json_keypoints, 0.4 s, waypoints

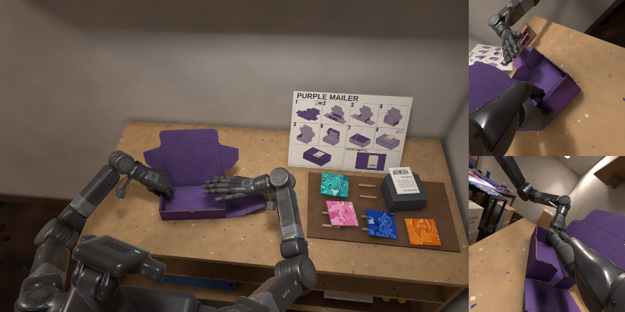R 525 -136 72, -10 45 -89, 7 89 45, 30, tips 56 104 74, 27 144 97, 4 153 102, -18 145 97, -40 123 85. L 554 115 48, 14 3 -99, 1 100 3, 3, tips 17 -41 123, 23 -60 124, 7 -58 123, -10 -44 55, -22 -42 51. Base. Camera -199 -300 1241, 62 11 -77, 12 -99 -5
{"right": {"points": [537.7, -189.9, 178.2, 523.6, -157.8, 60.8, 527.2, -113.6, 82.9], "thumb": [55.6, 103.9, 74.5], "index": [26.9, 143.5, 96.8], "middle": [4.4, 153.4, 102.3], "ring": [-17.6, 144.6, 97.1], "little": [-40.1, 122.7, 85.4]}, "left": {"points": [537.3, 111.8, 166.8, 554.6, 126.5, 48.4, 554.3, 103.5, 47.7], "thumb": [17.1, -41.1, 123.0], "index": [23.5, -60.5, 124.5], "middle": [6.6, -57.9, 123.1], "ring": [-9.9, -43.8, 55.1], "little": [-21.9, -41.8, 50.7]}, "base": [0.0, 0.0, 0.000]}

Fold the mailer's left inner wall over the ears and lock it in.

{"right": {"points": [537.6, -189.8, 178.0, 523.6, -157.7, 60.7, 527.1, -113.7, 82.6], "thumb": [54.8, 104.1, 74.4], "index": [27.0, 143.5, 96.8], "middle": [4.5, 153.4, 102.4], "little": [-40.0, 121.9, 86.2]}, "left": {"points": [537.6, 111.0, 165.7, 554.0, 125.0, 47.3, 553.7, 105.0, 46.5], "thumb": [18.8, -76.4, 101.9], "index": [20.0, -41.0, 116.0], "middle": [5.0, -43.4, 114.6], "ring": [-10.0, -43.6, 55.3], "little": [-22.0, -41.9, 50.5]}}
